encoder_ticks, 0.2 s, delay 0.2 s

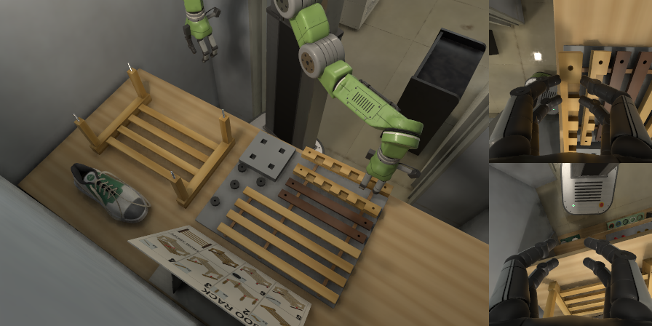R joints -17 -60 44 123 128 138 54, 221 -155 145, 0 0 -100, 0 100 0, 42, tips 18 -29 147, 18 29 147, -18 29 147, -18 -28 147. L joints 80 -25 61 62 138 121 -106, 140 558 82, -1 0 -100, 96 28 0, 26, tips 18 21 146, 18 -21 146, -18 -21 146, -18 22 146. Torso joints 827. Base. Camera 696 689 1024, -29 -40 -87, -76 65 -4
1859,1367,2553,3452,3501,3615,2666,42,18,-29,147,18,29,147,-18,29,147,-18,-28,147,2962,1761,2748,2751,3618,3427,846,26,18,21,146,18,-21,146,-18,-21,146,-18,22,146,827,0,0,2048

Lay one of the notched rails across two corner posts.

1860,1367,2553,3452,3501,3615,2665,42,18,-29,147,18,30,147,-18,29,147,-18,-28,147,2915,1712,2938,2735,3475,3648,749,11,18,4,139,18,4,135,-18,2,136,-18,-2,136,827,0,0,2048
